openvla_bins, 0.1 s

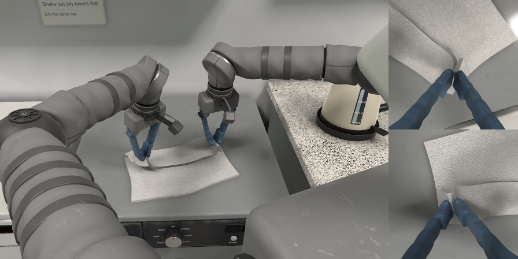R 56 27 983, -5 75 67, -93 21 -31, 4. L -140 65 931, -15 72 68, -68 42 -60, 2. Camera 1497, 0 -82 -57

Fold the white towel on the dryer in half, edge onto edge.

128 128 128 128 128 128 12 128 128 128 128 128 128 10
